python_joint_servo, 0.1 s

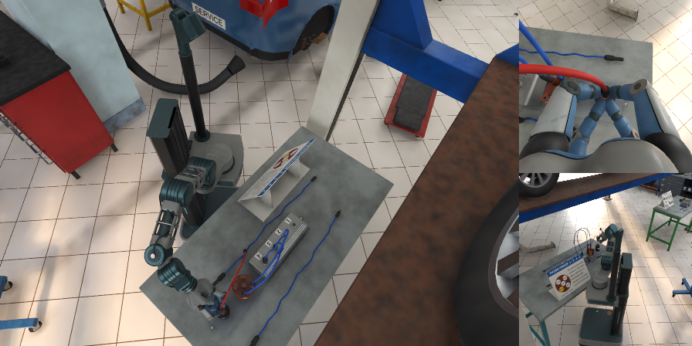R joints 107 -9 42 73 -49 37 104, 149 -693 160, 57 -30 -77, -81 -38 -45, 9, tips 0 -20 155, 20 0 156, 0 8 150, -9 0 151. Torso joints 585. Base. Camera 264 -809 1363, 1 52 -86, 100 6 4
arm.servo_j([1.872, -0.154, 0.734, 1.278, -0.864, 0.647, 1.823])
arm.gripper.move(0.009)
arm.move_thumb(0.000, -0.020, 0.155)
arm.move_index(0.020, 0.000, 0.156)
arm.move_middle(0.000, 0.008, 0.150)
arm.move_ring(-0.009, 0.000, 0.151)
torso.move(0.585)
base.move(0.000, 0.000, 0.000)

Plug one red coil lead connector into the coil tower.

arm.servo_j([1.872, -0.156, 0.743, 1.306, -0.845, 0.622, 1.788])
arm.gripper.move(0.000)
arm.move_thumb(0.000, -0.010, 0.150)
arm.move_index(0.001, 0.000, 0.145)
arm.move_middle(0.000, 0.002, 0.146)
arm.move_ring(-0.002, 0.000, 0.147)
